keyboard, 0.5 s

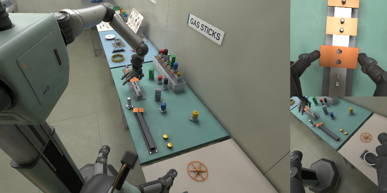R -22 336 154, 28 58 76, 90 13 -42, 126, tips 0 -75 145, 23 74 147, 0 74 147, -23 74 147. L -83 722 1000, -16 91 38, 95 3 32, 64, tips 0 42 145, 23 -87 140, 0 -39 146, -23 -86 141. Base. Camera 798, 0 67 75, 100 0 0

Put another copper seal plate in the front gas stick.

R> s1 L> a1 f11 w4 x14
